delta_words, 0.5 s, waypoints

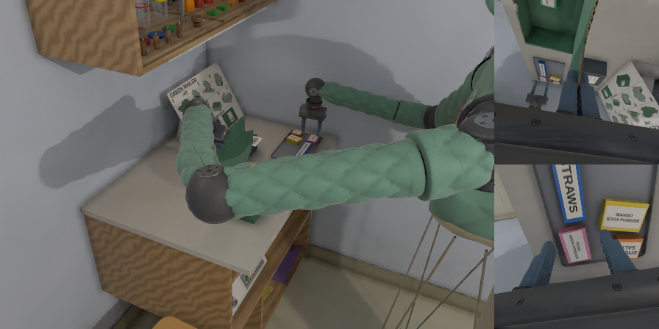R 291 978 1755, -1 100 0, -92 -1 38, 58. L -87 782 1312, 26 82 51, -89 0 46, 2. Base. Camera 1048, 0 55 84, 100 -1 0

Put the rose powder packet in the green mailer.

R right 15 down 4 away 22 tipright 1 L down 1 close 2 B500500500
